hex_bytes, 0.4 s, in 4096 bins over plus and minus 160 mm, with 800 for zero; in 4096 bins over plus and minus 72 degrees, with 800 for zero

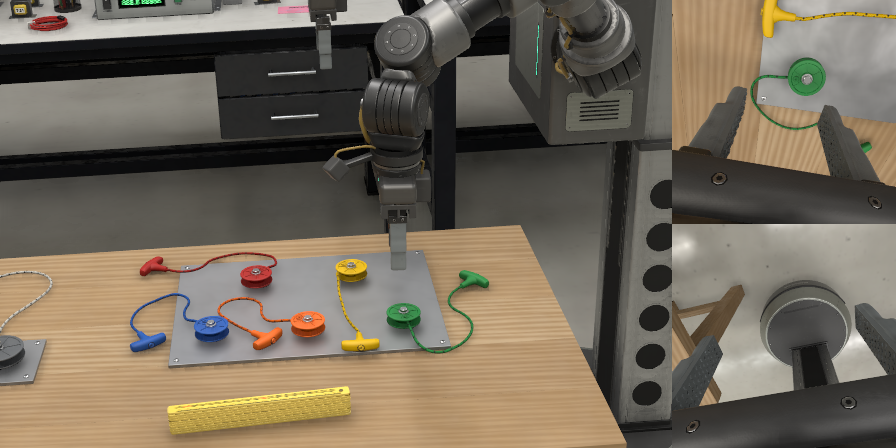R -47 612 1987, 0 100 0, -6 0 100, 110. L 56 711 1380, -1 100 0, 1 0 100, 60. Camera 853, -2 44 90, 100 4 0

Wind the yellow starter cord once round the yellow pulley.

80080080080080080000080080080080080080074A
